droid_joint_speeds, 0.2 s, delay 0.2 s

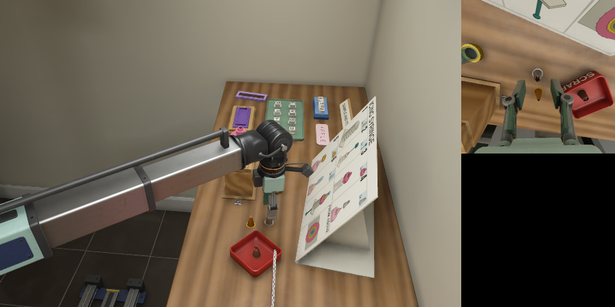R joints 56 91 196 196 0 -91 -159, 532 -702 62, 0 0 -100, -97 -24 0, 44. Torso joints 606. Camera -303 -692 895, 78 9 -62, 10 -100 -2

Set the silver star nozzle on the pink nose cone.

[0.00, -0.05, 0.000, 0.000, 0.00, 0.05, 0.00, 0.54, 0.000]
